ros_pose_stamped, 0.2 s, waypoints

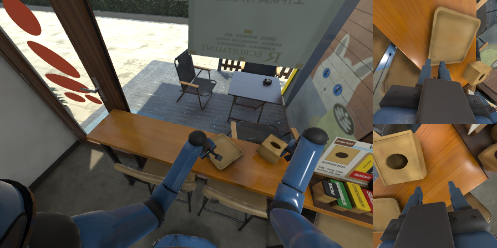R 542 -466 1081, 14 -14 -98, -68 -73 1, 62. L 533 -63 1063, 28 -33 -90, 59 -68 43, 20. Base. Camera 112 15 1741, 67 8 -73, 12 -99 0
right_pose: {position: {x: 0.5419, y: -0.4660, z: 1.0806}, orientation: {x: 0.926, y: -0.364, z: 0.091, w: 0.039}}
right_gripper: {position: 0.0620}
left_pose: {position: {x: 0.5328, y: -0.0633, z: 1.0633}, orientation: {x: 0.915, y: 0.338, z: 0.075, w: 0.208}}
left_gripper: {position: 0.0199}
base: {forward: 0.0000, left: 0.0000, turn_left: 0.000}

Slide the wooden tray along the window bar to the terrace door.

right_pose: {position: {x: 0.5400, y: -0.4697, z: 1.0798}, orientation: {x: 0.926, y: -0.364, z: 0.091, w: 0.036}}
left_pose: {position: {x: 0.5309, y: -0.0670, z: 1.0640}, orientation: {x: 0.915, y: 0.338, z: 0.077, w: 0.206}}
base: {forward: 0.0082, left: 0.0138, turn_left: 0.001}
